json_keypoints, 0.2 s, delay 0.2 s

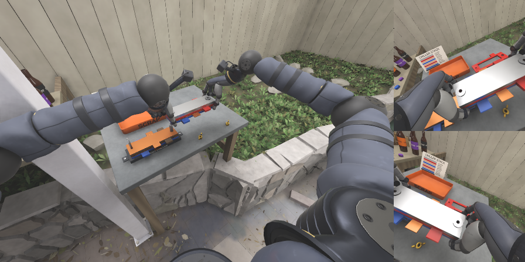R 590 -319 125, -4 29 -96, 99 16 1, 35, tips 15 12 124, 15 79 126, 7 45 63, -11 43 56, -22 42 51. L 560 -132 125, 5 -28 -96, -99 -16 -1, 35, tips 15 -13 125, 15 -80 126, 7 -45 63, -10 -42 56, -22 -41 51. Base. Camera 126 -37 467, 66 -32 -69, -43 -90 0
{"right": {"points": [594.3, -353.4, 240.1, 562.8, -323.4, 124.9, 617.1, -314.5, 125.6], "thumb": [15.2, 11.8, 124.5], "index": [15.4, 79.0, 125.6], "middle": [6.7, 44.7, 63.0], "ring": [-10.5, 43.2, 55.7], "little": [-22.3, 41.6, 50.7]}, "left": {"points": [553.0, -98.2, 239.6, 532.6, -136.5, 124.4, 586.6, -127.8, 124.9], "thumb": [14.8, -12.7, 124.6], "index": [15.1, -80.0, 125.5], "middle": [6.6, -44.8, 62.6], "ring": [-9.9, -42.1, 56.1], "little": [-21.9, -41.4, 50.7]}, "base": [0.0, 0.0, 0.000]}

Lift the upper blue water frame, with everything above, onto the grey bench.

{"right": {"points": [595.9, -425.9, 231.6, 571.9, -394.8, 116.5, 611.2, -388.4, 116.9], "thumb": [16.4, 30.9, 122.4], "index": [17.4, 58.9, 122.2], "middle": [6.7, 44.7, 62.9], "ring": [-10.7, 43.5, 55.6], "little": [-21.9, 41.5, 50.6]}, "left": {"points": [554.9, -169.6, 231.5, 542.5, -207.1, 116.5, 581.4, -200.8, 117.1], "thumb": [17.1, -32.7, 121.6], "index": [16.9, -61.0, 122.5], "middle": [6.6, -44.9, 62.6], "ring": [-10.0, -42.3, 55.9], "little": [-21.5, -41.4, 50.6]}, "base": [-0.1, 0.0, 0.000]}
